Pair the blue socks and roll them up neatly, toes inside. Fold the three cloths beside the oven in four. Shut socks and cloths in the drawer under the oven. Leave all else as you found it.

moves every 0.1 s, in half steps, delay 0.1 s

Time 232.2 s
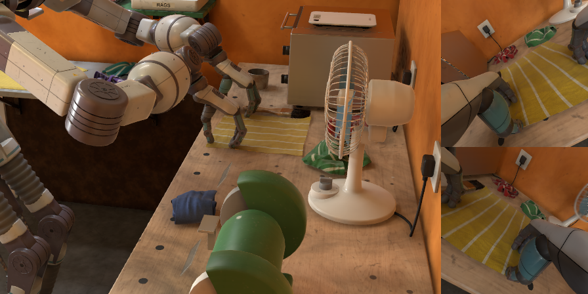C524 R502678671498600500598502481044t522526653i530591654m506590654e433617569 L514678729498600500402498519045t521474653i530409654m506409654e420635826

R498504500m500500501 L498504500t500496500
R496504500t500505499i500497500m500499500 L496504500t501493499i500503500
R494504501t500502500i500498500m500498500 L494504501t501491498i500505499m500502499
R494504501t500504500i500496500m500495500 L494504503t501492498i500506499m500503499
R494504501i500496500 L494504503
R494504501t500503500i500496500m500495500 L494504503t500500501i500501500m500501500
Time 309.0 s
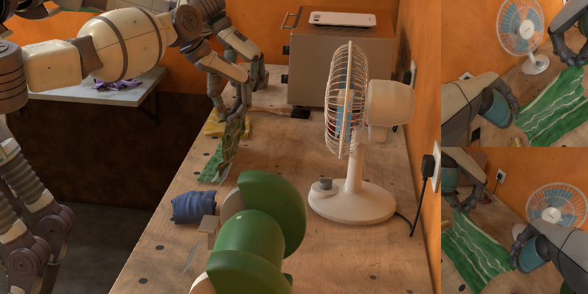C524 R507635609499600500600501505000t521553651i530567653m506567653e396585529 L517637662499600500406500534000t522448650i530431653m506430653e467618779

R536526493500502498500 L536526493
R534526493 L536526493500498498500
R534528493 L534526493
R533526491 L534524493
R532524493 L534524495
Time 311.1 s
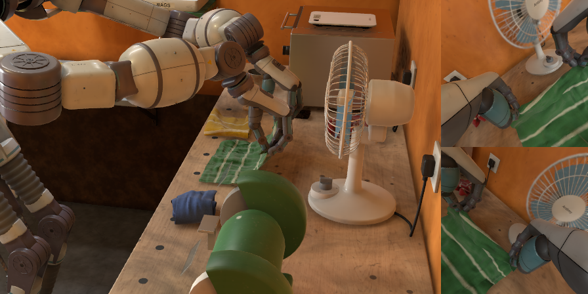C524 R530652604500600500600500502000t521553651i530567653m506567653e409592537 L542654658500600500405500532000t522448650i530431653m506430653e468623769

R486502505501502506500 L488502505503500506500
R481500508501502508500 L487500507503500508500
R479502510501502510500 L485502507503500508500
R477502510501502510500 L483504508505500510500
R477504510499502512500 L481506508505500512500
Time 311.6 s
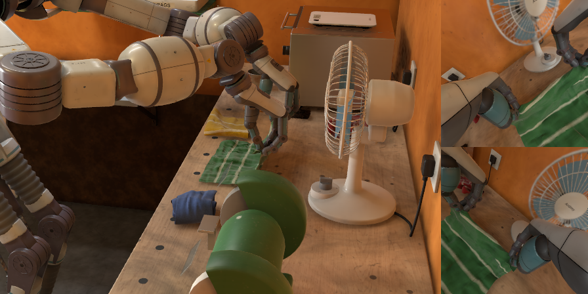C524 R525653606494600501600506500000t521553651i530567653m506567653e409592537 L538655659494600502406494532000t522448650i530431653m506430653e468621770

R475506510499504512500 L479504508503500512500
R473506510501504512500 L479506510503500512500
R471508513501504514500e504492502 L479508510505500514500
R471512513499502516500 L477510508505500514500
R471514513499502516500 L477512508505500514500
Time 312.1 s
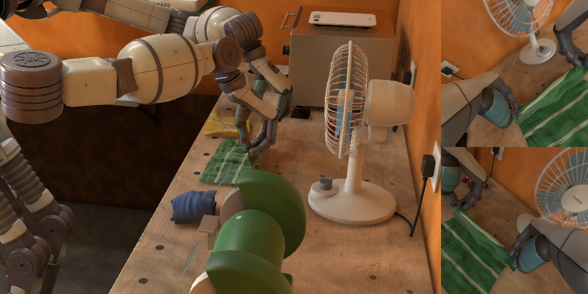C524 R517655609482598501598518497000t521553651i530567653m506567653e410591538 L531657662483598506407482532000t522448650i530431653m506430653e468621770

R469518511501504514500 L477514510505500514500
R471516511501504514500 L477512510505500514500
R471518509499504516500 L477514508505500516500
R473518510499504516500 L477516508505500516500
R475520510501502514500 L479516508505500514500
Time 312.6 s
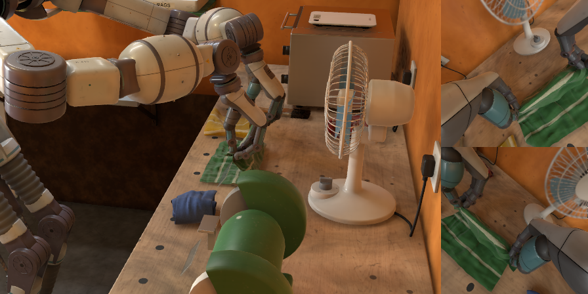C524 R508659612469595502595531494000t521553651i530567653m506567653e412592539 L524660664470595510410468531000t522448650i530431653m506430653e468623769

R475520508501502512500 L479514508505500512500
R475520508501502510500 L479514508503500510500
R477520508501502508500e502500502 L479514508503500506500
R479518508 L483514508500500504500
R481516508500500502500 L484512505500500502500
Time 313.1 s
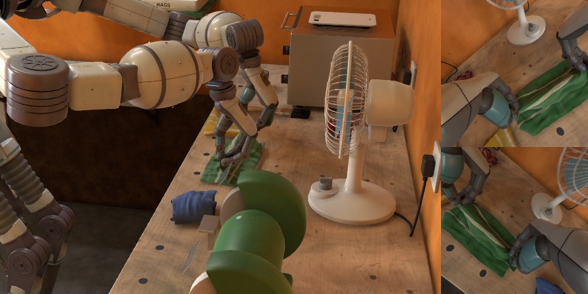C524 R501665615460592504591540492000t521553651i530567653m506567653e412593539 L518664667462592513413460530000t522448650i530431653m506430653e467625770

R480518506 L484512505
R484514503 L486510503
R488512503 L488510503e499500510
hold
R498502500
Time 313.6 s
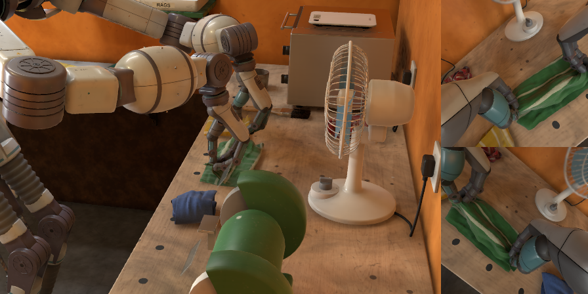C524 R497669616459591504591541493000t521553651i530567653m506567653e410595538 L514667668462591513413459529000t522448650i530431653m506430653e466626773

R500498500 L500500500
hold
hold
hold
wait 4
R500504500500500502500 L500504500500500502500
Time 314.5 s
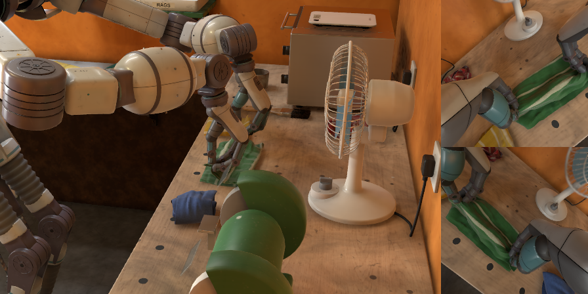C524 R497669616459591504591541493000t521553651i530567653m506567653e410595538 L514667668461591513414459529000t522448650i530431653m506430653e466626773

R498510500 L500508500
R498514500500500504500 L500514500502500504500
R498516500501500506500 L500516500503500506500
R500518500501500506500 L500516498503500506500
R502518500501500506500 L502516500501500506500
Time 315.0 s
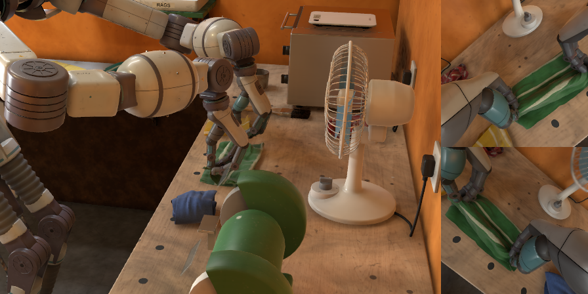C524 R497673616455589504589545493000t521553651i530567653m506567653e411597539 L514671668457589514416455529000t522448650i530431653m506430653e466627771

R502512500500500504500 L502514500500500504500
R502510500500500504500 L502510500502500502500
hold
L500502500500500500500
hold
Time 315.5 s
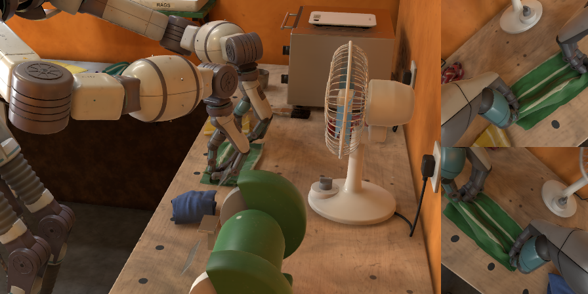C524 R497674616453588504588547493000t521553651i530567653m506567653e412598540 L514673668456588515416453528000t522448650i530431653m506430653e466627770

hold
hold
L508500497
L514500495
L517502492
L519504492
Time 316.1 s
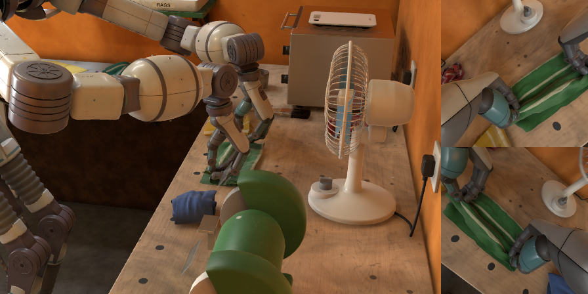C524 R497674616453588504588547493000t521553651i530567653m506567653e412598540 L516673667456588515416453529000t522448650i530431653m506430653e466627768

L521508492
L521508490
L517510492
L512508495
L506504497
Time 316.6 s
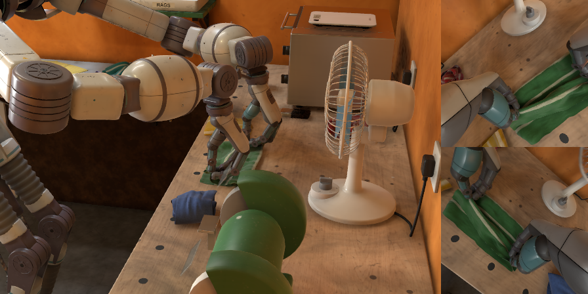C524 R497674616453588504588547493000t521553651i530567653m506567653e412598540 L522675665455588515416453528000t522448650i530432653m506430653e467627764

hold
L500500500
hold
L500500500
L502496500503500506500
L502494500505500512500
